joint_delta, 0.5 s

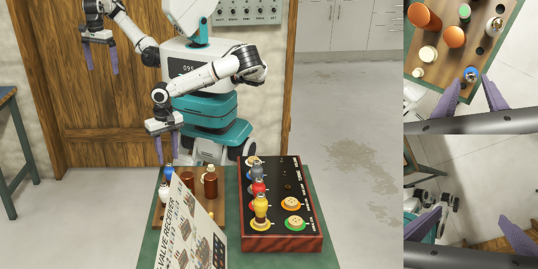R joints 24 127 10 118 -42 102 -151, 254 -359 1146, 0 0 -100, 0 -100 0, 128. L joints 121 18 -122 99 -62 67 -52, 437 70 930, 0 0 -100, 87 -49 0, 48. Torso joints 324. Base. Camera 1426 815 1724, -74 -45 -50, -49 87 -5

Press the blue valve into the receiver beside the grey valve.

L470493484503470469512500 B500500500
